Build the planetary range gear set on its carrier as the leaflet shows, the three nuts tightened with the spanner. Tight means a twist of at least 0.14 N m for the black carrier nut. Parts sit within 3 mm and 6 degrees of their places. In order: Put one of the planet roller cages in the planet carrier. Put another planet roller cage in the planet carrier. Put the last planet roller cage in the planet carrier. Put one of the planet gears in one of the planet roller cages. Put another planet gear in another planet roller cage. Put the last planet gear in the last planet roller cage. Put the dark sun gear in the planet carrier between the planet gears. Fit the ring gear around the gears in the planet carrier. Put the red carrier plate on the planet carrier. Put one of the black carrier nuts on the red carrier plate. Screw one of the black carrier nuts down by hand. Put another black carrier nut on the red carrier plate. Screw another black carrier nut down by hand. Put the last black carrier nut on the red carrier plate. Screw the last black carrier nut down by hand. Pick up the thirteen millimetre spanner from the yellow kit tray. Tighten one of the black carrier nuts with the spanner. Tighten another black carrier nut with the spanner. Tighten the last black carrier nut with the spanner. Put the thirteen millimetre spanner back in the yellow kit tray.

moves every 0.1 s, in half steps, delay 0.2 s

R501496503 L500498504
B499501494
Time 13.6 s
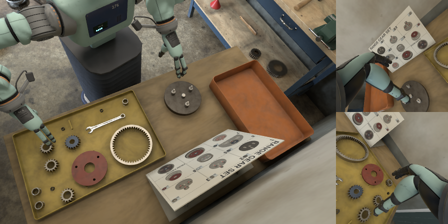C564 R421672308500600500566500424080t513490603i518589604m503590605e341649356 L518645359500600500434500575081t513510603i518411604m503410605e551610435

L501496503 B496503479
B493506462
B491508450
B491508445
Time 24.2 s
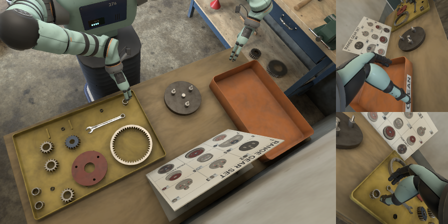C564 R478701362500600500547500412038t513514605i520565605m506565605e420609349 L596682414500600500537500593081t513510603i518411604m503410605e568628495

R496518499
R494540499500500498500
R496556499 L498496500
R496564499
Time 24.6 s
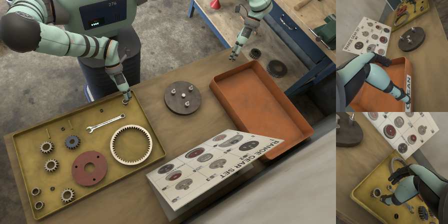C564 R477706361500600500547500412038t513514605i520565605m505565605e422613348 L596682414500600499537500593081t513510603i518411604m503410605e568628495

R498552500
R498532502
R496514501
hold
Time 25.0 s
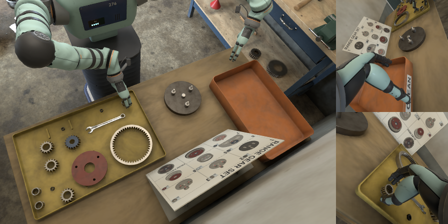C564 R477718361500600500547500412039t513514605i520565605m505565605e427623345 L596682414500600500537500593081t513510603i518411604m503410605e568628495

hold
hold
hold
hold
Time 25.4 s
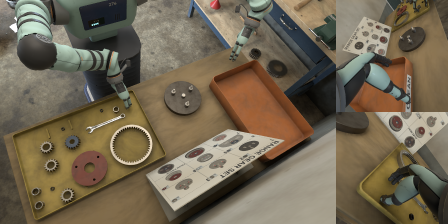C564 R477718361500600500547500412039t513514605i520565605m505565605e427623345 L596682414500600500537500593081t513510603i518411604m503410605e568628495

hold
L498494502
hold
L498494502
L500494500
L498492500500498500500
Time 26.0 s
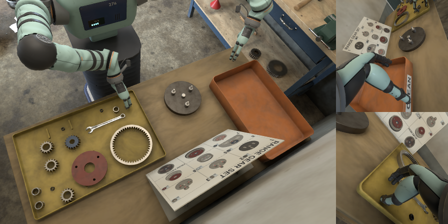C564 R477718361500600500547500412039t513514605i520565605m505565605e427623345 L596682414500600500537500593081t513510603i518411604m503410605e568628495

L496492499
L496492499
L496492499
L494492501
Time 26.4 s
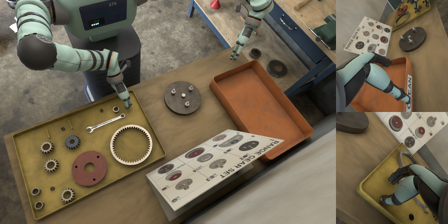C564 R477718361500600500547500412039t513514605i520565605m505565605e427623345 L596681414500600500536500593081t513510603i518411604m503410605e568628495

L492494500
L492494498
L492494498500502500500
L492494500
